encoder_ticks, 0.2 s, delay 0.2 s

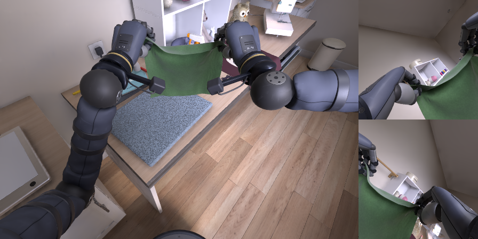R joints 104 50 -107 130 -7 -67 103, 587 -111 1141, 83 18 -53, 52 11 85, 0, tips 17 47 121, 21 59 126, 4 53 124, -13 51 122, -27 53 109. L joints 33 10 -23 128 -3 -62 21, 591 80 1141, 83 -20 -53, -51 13 -85, 0, tips 15 -49 120, 20 -58 126, 4 -55 124, -13 -52 122, -27 -53 110. Torso joints 660. Base. Head 0 50. Camera 128 0 1367, 64 0 -77, 0 -100 0
3232,2622,833,3524,1970,1289,3225,0,17,47,121,21,59,126,4,53,124,-13,51,122,-27,53,109,2426,2163,1790,3499,2016,1347,2291,0,15,-49,120,20,-58,126,4,-55,124,-13,-52,122,-27,-53,110,660,0,0,2048,2048,2618

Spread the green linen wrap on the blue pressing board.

3231,2622,833,3525,1969,1287,3225,0,18,64,112,20,41,119,4,50,122,-13,51,122,-27,53,109,2425,2163,1791,3499,2017,1349,2291,0,18,-63,112,20,-42,119,5,-50,122,-13,-52,122,-27,-53,110,660,0,0,1884,2048,2616
